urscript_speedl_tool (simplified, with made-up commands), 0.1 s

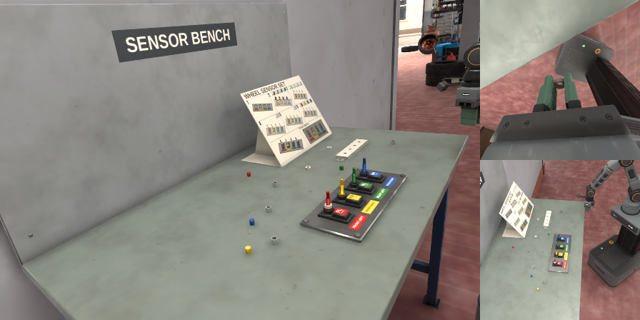R 661 306 939, 0 100 0, 84 0 54, 16. Base. Camera 435, -4 34 94, 99 13 0

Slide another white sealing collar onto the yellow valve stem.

speedl(in_tool([0.000, 0.000, 0.000, 0.00, 0.00, 0.00]), a=5)
rq_move(255)
set_base([0.042, 0.000, -0.01])
